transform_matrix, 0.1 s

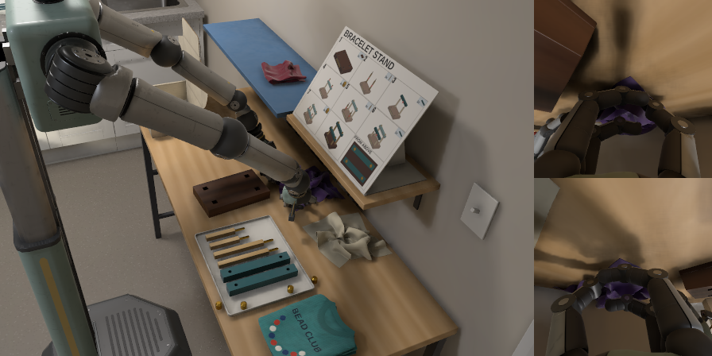R 683 -87 22, 30 49 -82, -85 52 0, 40, tips 0 -32 145, 23 -18 117, 0 25 147, -23 -18 118. L 678 75 18, 34 -41 -85, 75 67 -2, 39, tips 0 32 144, 23 18 115, 0 -24 146, -23 18 115. Base. Camera 52 -1204 1113, 33 72 -61, 92 -39 3
right matrix: -0.429 -0.851 0.302 0.683 -0.699 0.525 0.486 -0.087 -0.572 -0.002 -0.820 0.022; gripper: 0.040; thumb: 0.000 -0.032 0.145; index: 0.023 -0.018 0.117; middle: 0.000 0.025 0.147; ring: -0.023 -0.018 0.118
left matrix: -0.573 0.745 0.340 0.678 0.624 0.666 -0.408 0.075 -0.530 -0.022 -0.847 0.018; gripper: 0.039; thumb: 0.000 0.032 0.144; index: 0.023 0.018 0.115; middle: 0.000 -0.024 0.146; ring: -0.023 0.018 0.115
base: 0.000 0.000 0.000

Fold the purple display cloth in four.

right matrix: -0.429 -0.851 0.301 0.683 -0.699 0.524 0.486 -0.087 -0.572 -0.002 -0.820 0.021; gripper: 0.039; ring: -0.023 -0.018 0.117
left matrix: -0.576 0.746 0.336 0.677 0.623 0.666 -0.410 0.075 -0.529 -0.027 -0.848 0.016; gripper: 0.038; thumb: 0.000 0.030 0.146; index: 0.023 0.019 0.115; middle: 0.000 -0.025 0.146; ring: -0.023 0.019 0.115
